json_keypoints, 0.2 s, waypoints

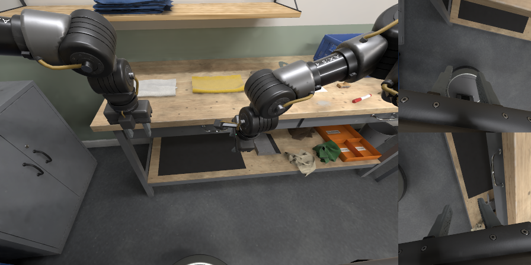R 509 -176 183, 42 4 -91, 91 -3 42, 50. L 509 147 264, 14 0 -99, -3 -100 0, 46. Base. Head -6 46. Camera 131 -8 638, 69 -7 -72, -10 -100 0
{"right": {"points": [458.1, -180.2, 291.9, 476.9, -174.7, 168.4, 540.6, -176.6, 198.0]}, "left": {"points": [492.2, 147.1, 383.2, 508.3, 113.5, 264.4, 510.2, 179.9, 264.5]}, "base": [0.0, 0.0, 0.000], "head": [-0.099, 0.799]}

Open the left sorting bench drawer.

{"right": {"points": [456.9, -179.8, 269.5, 476.1, -174.3, 146.1, 539.8, -176.8, 176.0]}, "left": {"points": [492.6, 146.6, 383.4, 508.6, 113.4, 264.5, 510.5, 179.8, 264.7]}, "head": [-0.096, 0.796]}
